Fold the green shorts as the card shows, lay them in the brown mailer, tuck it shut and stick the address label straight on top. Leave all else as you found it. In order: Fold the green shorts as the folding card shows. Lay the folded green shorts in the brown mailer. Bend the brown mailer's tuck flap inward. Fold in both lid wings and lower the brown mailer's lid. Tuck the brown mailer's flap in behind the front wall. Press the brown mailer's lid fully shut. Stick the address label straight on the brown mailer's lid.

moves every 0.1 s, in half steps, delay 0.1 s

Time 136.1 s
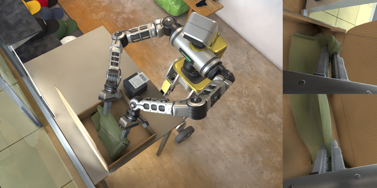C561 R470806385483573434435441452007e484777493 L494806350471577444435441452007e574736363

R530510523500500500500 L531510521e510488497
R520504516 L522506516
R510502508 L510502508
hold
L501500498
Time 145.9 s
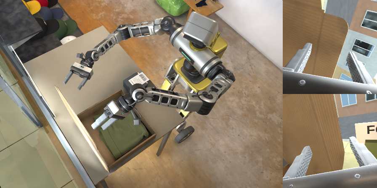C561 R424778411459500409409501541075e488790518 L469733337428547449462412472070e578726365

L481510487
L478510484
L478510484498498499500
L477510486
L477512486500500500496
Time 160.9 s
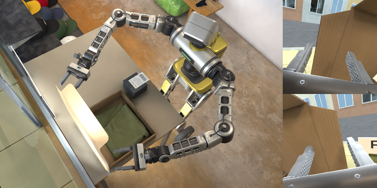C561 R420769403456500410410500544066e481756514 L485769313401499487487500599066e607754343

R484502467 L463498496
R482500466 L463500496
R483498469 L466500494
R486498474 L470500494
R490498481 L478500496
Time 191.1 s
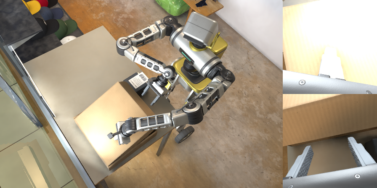C561 R526812409453580463437500578069e491765470 L483819354462593501480490597000e571746362

R504502472505502493500
R502502475504500495500 L501508498
R500502483503500497500
R500502487
R498500493501500498500 L501504498
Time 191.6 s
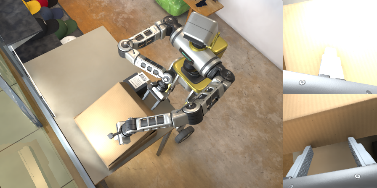C561 R527812403456583466438500579069e493766466 L483819354462593502480490597000e572747362

R499500497
hold
hold
R498502499
R498504499
R496504499
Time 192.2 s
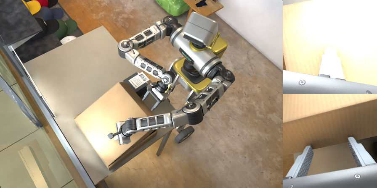C561 R526813402457584466438500579069e493766465 L483819354462593502480490597000e572747362

R497506497
R495508496
R495508496
R495510496
R496512494
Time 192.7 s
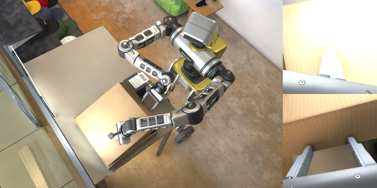C561 R525814402457584466438500579069e493766466 L483819354462593502480490597000e572747362

R494514494 L501506498
R494516494
R493516495 L501506498
R493516495 L500506500
R491516495 Le504510495
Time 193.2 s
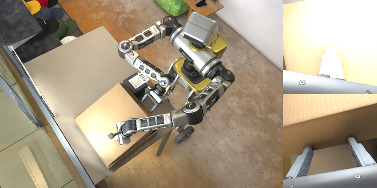C561 R524818401457584466438500579069e493768466 L483820354462593502480490597000e572747362

R492514493 L500504500
R492514493 L500504500
R492514493 L500504500
R490514492 L500504500
R490512492 L500504500
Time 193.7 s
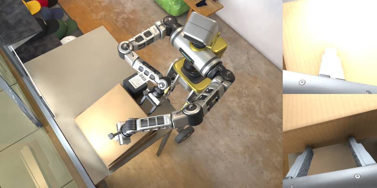C561 R522822399457584466438500579069e493770467 L483821354463593501480490597000e572748361

R489512494 L500504500
R489512494
R490510492 L500502500
R490510492 L500502500
R490508492 L500504500
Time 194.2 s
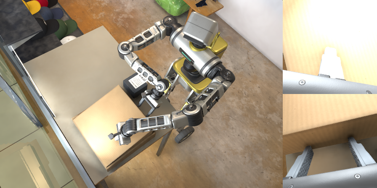C561 R520825397457584466438500579069e493771467 L483822354463593501480490597000e572749361

R490508492
R490508492 L500504500
R492506493
hold
R497502497 L500502500
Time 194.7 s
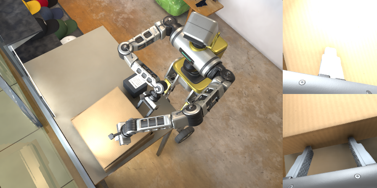C561 R518826396457584466438500579069e493772467 L483822354463593501480490597000e572749361

hold
R498502499
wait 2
R498498499
R496496499
R497494497
R495492496
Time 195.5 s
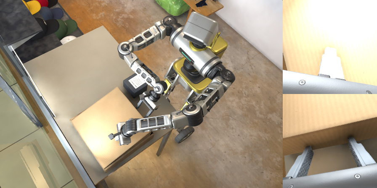C561 R518826396457584466438500579069e493772467 L483822354463593501480490597000e572749361

R493494495
R491496495 L500500500
R492498493
R492498493
R494498494 L498498499
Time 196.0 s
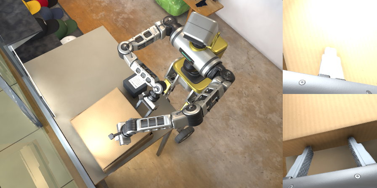C561 R516825395457584467439500579069e493771467 L483822354463593501480490597000e572749361

R492498493
R493498495 L500498500
R493498495
R493500495
R494500494 L500498500
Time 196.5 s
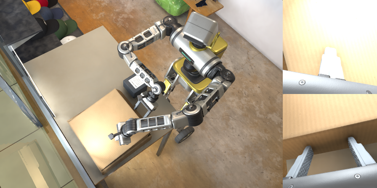C561 R515824393457584467439500579069e493770467 L483822354463593501480490597000e572749361

R495500496
R497500497
hold
hold
hold
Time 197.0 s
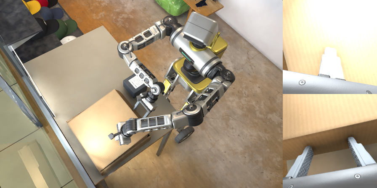C561 R514824392457584466439500579069e493770467 L483822354463593501480490597000e572749361

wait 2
R500500500 L500498500500498500500
R502498501 L499496497502494501510
R504494501 L499492496502492501508
R505492504 L500490494504488501500
R509490505 L501486492504484501506
R508490507 L501486490504482501511
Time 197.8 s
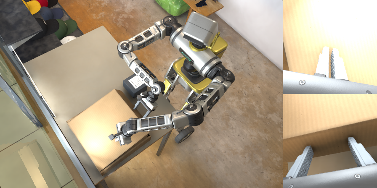C561 R514823393457584466439500579069e492770467 L483820353462593501474489596006e573748360

R508488507 L502488488503482503500
R508488507 L503490484503480503510
R509488505 L502492482503480503500e509500493
R511488506 L503498480503480503512e510506491
R509488505 L505502474501480504500e510504491
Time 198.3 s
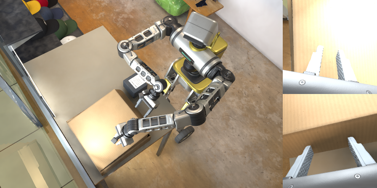C561 R517820395457584466438500579069e492768467 L484817350460592497458485589027e574745360

R509490505 L506500470501482504512
R509490505 L507498468499484504500
R507492505 L506498466498484506511
R505494504 L502500471498486506500
R503496503 L500500477498488506513
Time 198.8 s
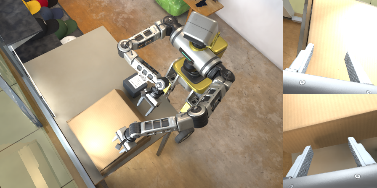C561 R519817396457584466438500579069e492767467 L485817342457590490444482581062e577746357

L493500483500492506500
L489502490500496506513
R500500500 L485506495500498506500
L484508498502498505514
L485510501502500505500
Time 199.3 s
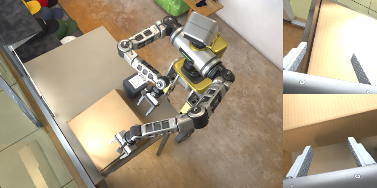C561 R519816397457584466438500579069e492767467 L483817337453587486440479577088e577747357

L484510503502502505500
L487510502502500505500
L490510503502500505504
L492510504502500505500
L494512504502500505500
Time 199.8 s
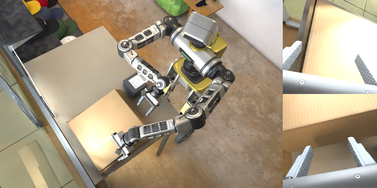C561 R519816397457584466438500579069e492767467 L480820338449585489441475576106e575751358

L494510504503500503500
L495508502
L497506503501500503500
L499506502
L499504502
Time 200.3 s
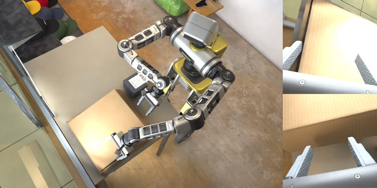C561 R519816397457584466438500579069e492767467 L478822339446584490442471576106e575753358

hold
hold
R502502501 L499502502500498500500
R503504503499500502500 L498502499502494501500
R506508506497500503500 L498504499502492501500
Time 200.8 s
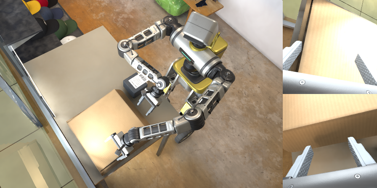C561 R520816397457584466438500579069e492767467 L478823339446584490441471576106e574753358

R508512507497500503500 L498504499500490500500
R510514508496500505500 L496504499500490500500e494502504
R511514506495500507500 L496504499502488501500e497508501
R511516506495500507500 L496504499502488501500
R506518506494500506500 L498506499500488500500
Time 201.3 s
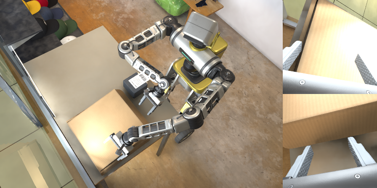C561 R522819398454581464438500579069e493769466 L478824338447584485434471570106e573753359

R504520506494500506500 L499506497500488500500
R505518504495500507500 L499504497502490501500
R504518501495500507500 L496502499502492501500e497508501
R502518501496500505500 L498504499500494500500e501514498
R498518499496500505500
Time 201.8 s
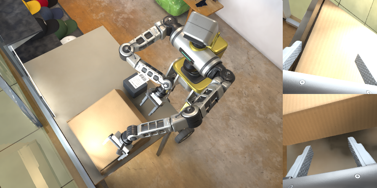C561 R523824399448576460438500579069e495771464 L477825338449584480428471563106e572753360

R496518499495500507500 L500506500
R495518496495500507500 L500508500
R493520495496500505500 L500510500
R491520495497500503500 L500512500
R492518493497500503500 L500514500
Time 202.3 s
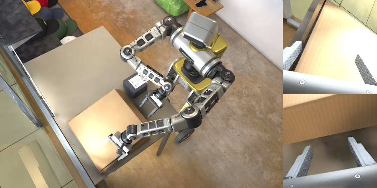C561 R523829399444571457438500579069e496775464 L477825338449584479427471562106e572755360

R490514492497500503500 L500514500
R488512492 L500516500
R485512488499500502500
R485510488 L500516500
R489506490
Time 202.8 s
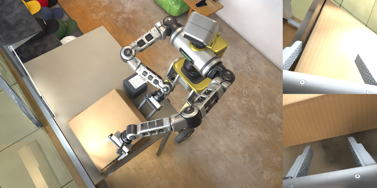C561 R520833397443569455438500579069e496776464 L477825338450584478427472562106e571755360

R490504492
R494500494
R497496497499500502500
R499492497
R498488499
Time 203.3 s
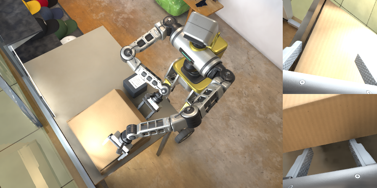C561 R518833395442568455439500579069e496776464 L477825338450584478427472562106e571755360

R496486499
R497484497
R497482497
R497482497500500500500
R497482497
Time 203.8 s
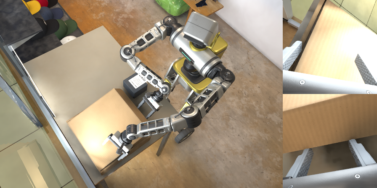C561 R518829395442568455439500579069e495774464 L477825338450584478427472562106e571755360

R497484497
R496486499
R498486499
R502488501
R506490502501500498500
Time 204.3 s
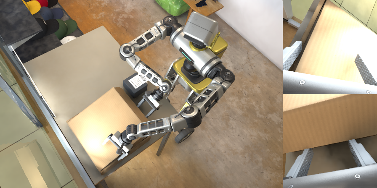C561 R518825395442568455439500579069e495772464 L477825338450584478427472562106e571755360

R507492505
R506492506
R507492505503500499500
R504492501503500497500
R501494498504500495500
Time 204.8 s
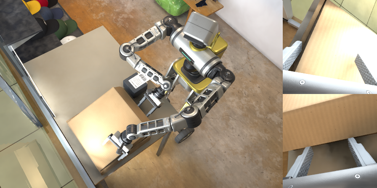C561 R519822397443569456439500579069e495770464 L477825338450584478427472562106e571755360

R495492496504500495500
R493492495503500497500
R492494493501500496500
R494496494
R493498495501500498500
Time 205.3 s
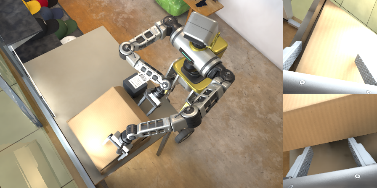C561 R519820396446572458439500579069e494769465 L477825338450584478427472562106e571755360

R495500496
hold
hold
R500502500
R501502503 L500518500
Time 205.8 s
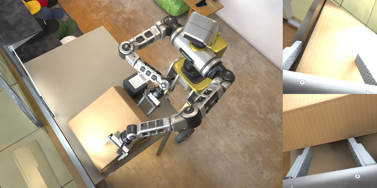C561 R519820396446573458439500579069e494769465 L477825338450584478427472562106e571755360

R507504505
R509504505
R509502505 L500520500
R507502505
R503498503 L499522502
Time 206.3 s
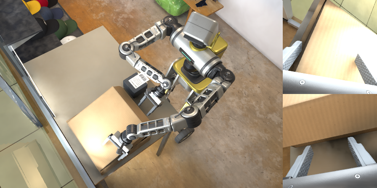C561 R521820398446573458439501579069e494769465 L477825338450584478427472562106e571755360

R500492500503500499500
R497488497
R494488494503500497500
R490490492
R485496488
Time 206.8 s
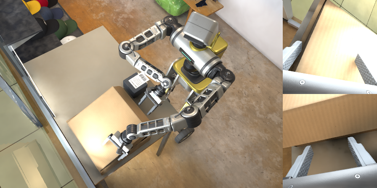C561 R521817398447574459439500579069e494768465 L477825338450583478427472562106e571755361

R484498486501500498500
R484500486501500496500
R485504488
R490508492503500499500
R492512493503500499500
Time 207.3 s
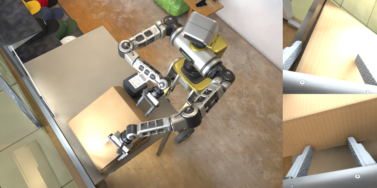C561 R517817395448576460439500579069e493767466 L477825338450583478427472562106e571755361

R492512493
R492512493501500496500
R492512493504500495500
R490510492
R490510492503500497500
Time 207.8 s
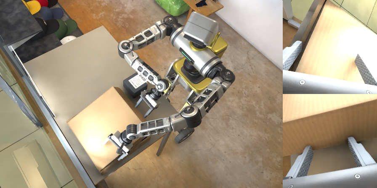C561 R516819394450578461439500579069e493768466 L477825338450583478427472562106e571755361

R490510492503500497500
R490508492503500497500
R488508492501500496500
R488508492501500496500
R488508492503500497500
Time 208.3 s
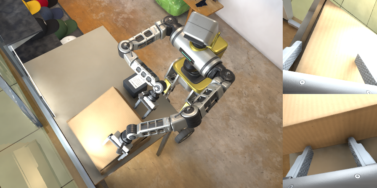C561 R514821392453580463439501579069e493769467 L477825338450583478427472562106e571755361

R486506491
R487504489501500498500
R487504489501500496500
R487504489503500497500
R487504489
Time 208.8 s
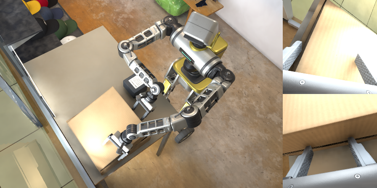C561 R511822390455582465439500579069e492769467 L477825338450583478427473562106e571755361

R489502490
R490502492501500498500
R490502492
hold
hold
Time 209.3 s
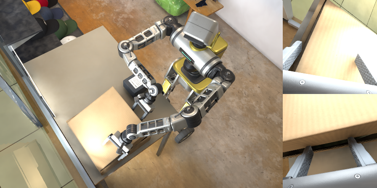C561 R510822389456583466439500579069e493769467 L477825338450583478427473562106e571755361

R493500495
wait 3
R493502495
R495504496500500500500
R495506496 L499524502503500499500
R495506496503500499500
R495506496 L499524502501502496500
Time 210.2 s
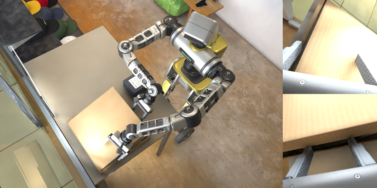C561 R510823389457583466439500579069e493769467 L477825338450584477426473562106e571755361

R495508496501500498500 L499526502
R495510496501500498500 L499526502499502496500
R495510496503500497500 L499526502499502496500
R497510497 L499526502499502496500
R497510497501500498500 L499526502499502496500
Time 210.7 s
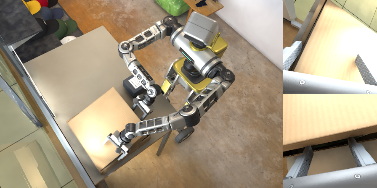C561 R510824389459585468439500579069e493770467 L477826338452584475425476562106e570755362

R497512497501500496500 L499526502499504496500
R495510496 L499526502500504494500
R495510496503500499500 L499528502
R495510496503500499500 L499526502499502496500
R495510496501500496500 L499526502
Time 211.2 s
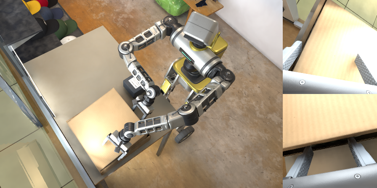C561 R510827389461587470439500579069e493771467 L477826338455585474425480563105e568755363

R495508496 L499526502501502496500
R494508498503500499500 L499526502501502496500
L499526502501502496503
R495506496 L499526502
R495504496500500500500 L499526502501500498500
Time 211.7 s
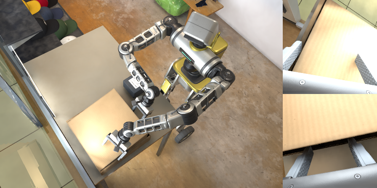C561 R510828390463588471439500579069e493772467 L476827338456586472425483564108e567756364

hold
R496502494
hold
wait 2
L500526500503500497500
hold
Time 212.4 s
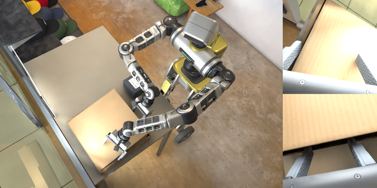C561 R510829389463588471439500579069e493772466 L476827338457585471425483564108e567755365

L500526500501500496500
L500528500
L500528500501500496500
L502528501501502496500
R496502499 L502528501501502496500
